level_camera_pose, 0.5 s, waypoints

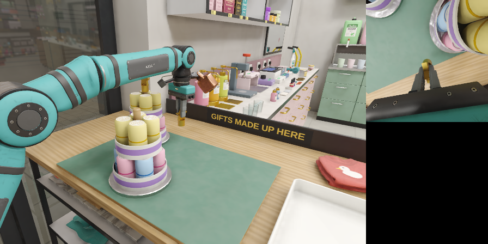R -4 302 865, 0 100 0, -67 0 74, 12. Camera 446, 0 36 93, 100 -1 0
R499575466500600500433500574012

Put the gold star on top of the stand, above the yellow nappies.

R485551439500600501489499599007
